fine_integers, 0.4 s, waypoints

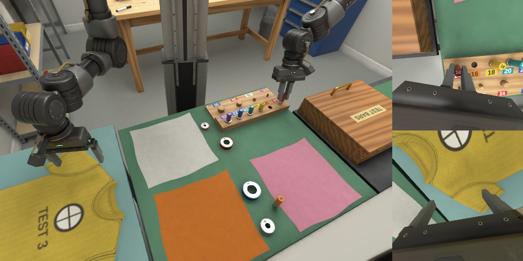R 409 -356 879, 0 0 -100, 0 -100 0, 110. L 182 372 869, 26 0 -97, 0 -100 0, 16. Base. Camera 772 -69 1406, -64 10 -76, 12 99 2
40869,-35580,87875,31414,-1,-3,11000,18208,37177,86941,-31129,-10,-4097,1607,0,0,0

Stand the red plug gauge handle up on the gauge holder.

40869,-35596,87868,31417,-1,0,11000,18169,37184,86021,-31133,-9,-4091,1027,-6,6,2
